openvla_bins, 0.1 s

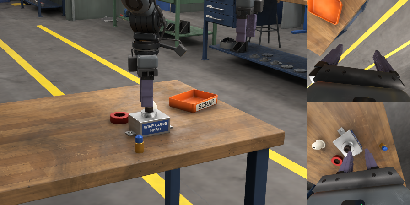R -19 -8 1289, 0 95 31, 11 30 -95, 37. L 297 -216 1609, 0 95 31, 46 -27 85, 94. Base. Camera 491, 0 -95 -31

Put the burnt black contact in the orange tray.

129 126 135 128 128 128 99 128 128 128 128 128 128 255 128 128 128
